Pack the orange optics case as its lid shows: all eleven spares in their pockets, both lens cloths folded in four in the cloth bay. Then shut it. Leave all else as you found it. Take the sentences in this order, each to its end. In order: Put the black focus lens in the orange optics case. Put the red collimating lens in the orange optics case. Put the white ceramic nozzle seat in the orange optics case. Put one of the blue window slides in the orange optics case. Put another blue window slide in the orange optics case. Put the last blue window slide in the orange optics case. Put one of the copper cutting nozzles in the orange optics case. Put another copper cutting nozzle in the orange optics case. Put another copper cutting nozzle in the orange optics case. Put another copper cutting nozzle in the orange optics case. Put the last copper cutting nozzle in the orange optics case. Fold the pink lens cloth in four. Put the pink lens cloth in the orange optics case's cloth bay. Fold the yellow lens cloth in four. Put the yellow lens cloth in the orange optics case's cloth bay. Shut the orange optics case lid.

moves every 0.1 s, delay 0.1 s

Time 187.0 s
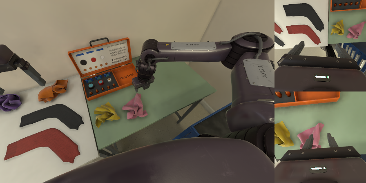C555 R504630352491598519590500544049e580547325 L406568307500600500596500529110e394493231 E484554

hold
hold
hold
R500506501498502500500
R499514503496505499497
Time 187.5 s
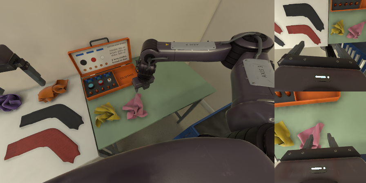C555 R504631352491598518590500544049e580547325 L406568307500600500596500529110e394493231 E484554

R498522505494508498500
R496528506492511497500
R496531507491512497500
R497530506492511497500
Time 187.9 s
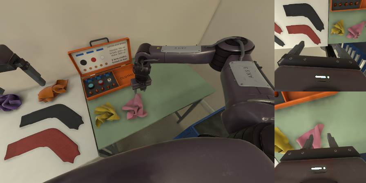C555 R502641355497600508595501531046e574551327 L406568307500600500596500529110e394493231 E484554

R498526504494508498496
R499521502496505499500
R500517500499503500500
R500515499
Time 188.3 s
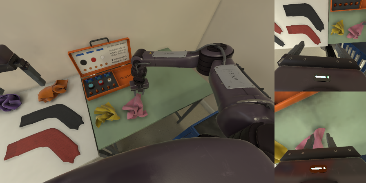C555 R502653357500600500598500520042e565557329 L406568307500600500596500529110e394493231 E484554

R501512500
R501509500500500500500
R500505499
R500504499
